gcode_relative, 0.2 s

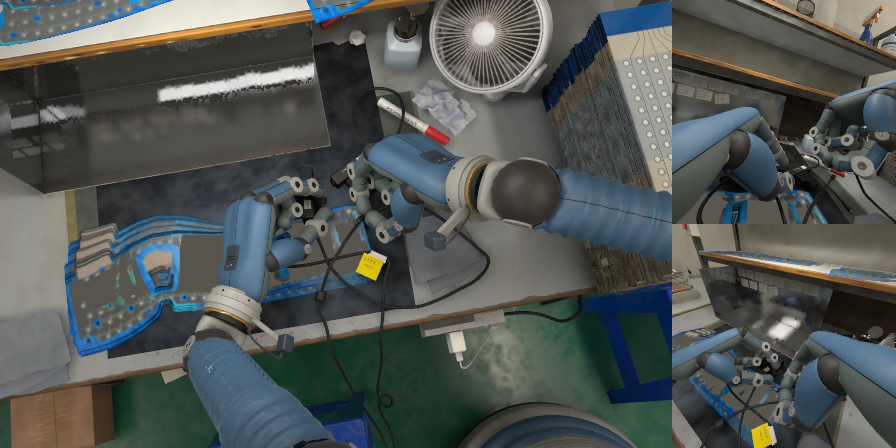R 726 398 106, -22 37 -90, 95 30 -10, 0, tips 30 61 177, 34 86 179, 11 72 101, -19 70 89. L 769 476 66, 37 -73 -57, -91 -16 -39, 4, tips 26 -53 198, 29 -97 200, 11 -70 120, -18 -64 106. Camera 495 495 1066, 23 -4 -97, -18 -98 0

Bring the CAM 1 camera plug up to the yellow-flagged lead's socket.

T1 G91 G1 X0.0 Y0.0 Z0.0 A0.0 B0.0 C0.0 S0.2
T2 G91 G1 X4.3 Y-1.0 Z-7.2 A4.4 B3.7 C2.0 S3.7
